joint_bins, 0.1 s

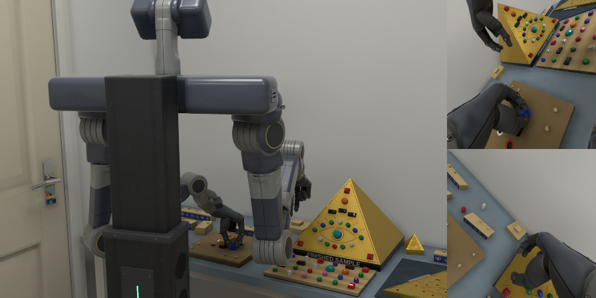R joints 30 11 -24 120 7 -93 -1, 441 -227 931, 0 0 -100, 100 0 0, 40, tips 15 19 125, 23 74 125, 7 74 125, -10 40 66, -21 39 60. L joints -14 -1 -29 109 1 -69 -2, 344 -61 837, 2 -3 -100, -71 70 -4, 6, tips 16 -36 124, 24 -56 125, 6 -57 125, -10 -43 56, -22 -42 51. Torso joints 608. Base. Camera -1164 -520 1423, 94 30 -18, 30 -95 -2

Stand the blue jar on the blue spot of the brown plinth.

128 128 128 128 128 128 128 106 128 128 128 128 128 128 128 128 128 128 128 128 128 128 128 128 128 128 128 128 128 128 0 128 128 128 128 128 128 127 127 129 128 128 128 128 128 128 128 128 128 128
